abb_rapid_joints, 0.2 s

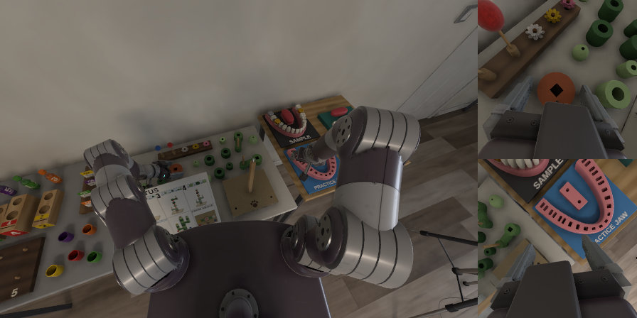R joints 20 -8 64 98 -34 0 34, 411 -320 236, 40 -15 -90, -35 -94 0, 94. L joints 32 82 3 79 -95 -42 23, 530 309 37, 48 -48 -73, -72 -70 -1, 94. Torso joints 745. Base. Head -4 57. Camera 13 -4 888, 55 -4 -84, -7 -100 0
T_ROB_R: MoveAbsJ [20.5,-8.1,63.8,98.5,-34.4,0.3,34.3], vmax, fine, tool0;
T_ROB_R: g_MoveTo 94.0;
T_ROB_L: MoveAbsJ [32.1,81.8,2.8,79.2,-95.0,-41.9,23.0], vmax, fine, tool0;
T_ROB_L: g_MoveTo 94.0;
Set_torso [745.5];
Set_base [0.0,0.0,0.0];
Set_head [-4.2,56.7];

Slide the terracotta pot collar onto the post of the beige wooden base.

T_ROB_L: MoveAbsJ [32.1,82.8,2.8,78.3,-94.7,-41.8,22.7], vmax, fine, tool0;
